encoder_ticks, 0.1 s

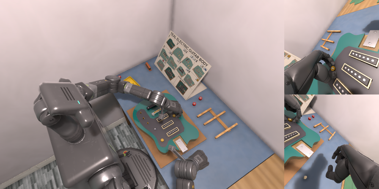R joints 18 59 -31 133 34 -78 48, 379 -248 957, 0 0 -100, 100 8 0, 12, tips 18 28 106, 17 66 107, 7 44 74, -10 40 66, -21 39 60. L joints 44 27 -62 101 32 -67 33, 469 35 889, 0 0 -100, -86 51 0, 21, tips 15 -29 124, 24 -64 125, 6 -65 125, -10 -41 63, -21 -39 57. Torso joints 378. Base. Camera 126 -319 1890, 21 50 -84, 86 -51 -9
2256,2716,1693,3559,2437,1166,2594,12,18,28,106,17,66,107,7,44,74,-10,40,66,-21,39,60,2549,2356,1338,3198,2408,1286,2421,21,15,-29,124,24,-64,125,6,-65,125,-10,-41,63,-21,-39,57,378,0,0,2048

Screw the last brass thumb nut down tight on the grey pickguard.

2257,2716,1693,3559,2437,1165,2594,12,18,28,106,17,66,107,7,44,74,-10,41,65,-21,40,59,2514,2302,1360,3211,2262,1158,2612,21,15,-28,125,24,-65,125,7,-65,125,-10,-41,64,-21,-39,58,378,0,0,2048
